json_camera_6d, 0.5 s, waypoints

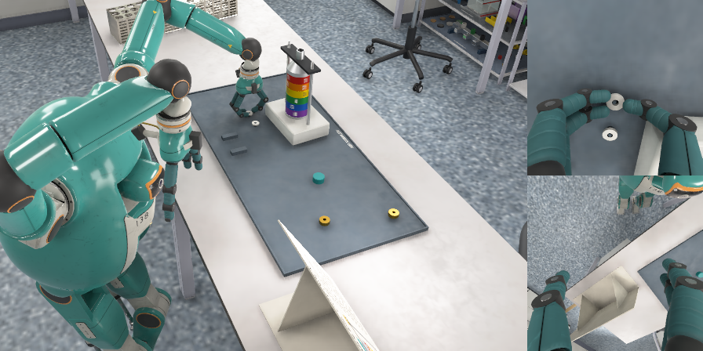R -157 21 1110, -1 76 65, 21 -64 74, 126, tips 0 -75 146, 12 74 147, -12 74 147. L -48 -204 1912, -3 76 65, 90 -27 35, 15, tips 0 18 129, 12 -14 131, -12 -14 131. Base. Camera 1108, 1 -76 -65
{"right": {"position": [-0.157, 0.021, 1.110], "rotation": [-0.979, -0.139, 0.151, 0.205, -0.636, 0.744], "gripper": 0.126, "thumb": [0.000, -0.075, 0.146], "index": [0.012, 0.074, 0.147], "middle": [-0.012, 0.074, 0.147]}, "left": {"position": [-0.048, -0.204, 1.912], "rotation": [-0.443, -0.589, 0.676, 0.896, -0.267, 0.355], "gripper": 0.015, "thumb": [0.000, 0.018, 0.129], "index": [0.012, -0.014, 0.131], "middle": [-0.012, -0.014, 0.131]}, "base": [0.000, 0.000, 0.000]}

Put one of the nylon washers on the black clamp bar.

{"right": {"position": [-0.157, 0.021, 1.110], "rotation": [-0.979, -0.139, 0.151, 0.205, -0.636, 0.744], "gripper": 0.126, "thumb": [0.000, -0.075, 0.146], "index": [0.012, 0.074, 0.147], "middle": [-0.012, 0.074, 0.147]}, "left": {"position": [-0.046, -0.210, 1.905], "rotation": [-0.451, -0.586, 0.673, 0.892, -0.272, 0.361], "gripper": 0.000, "thumb": [0.000, 0.015, 0.128], "index": [0.012, -0.010, 0.130], "middle": [-0.012, -0.010, 0.130]}, "base": [0.000, 0.000, 0.000]}
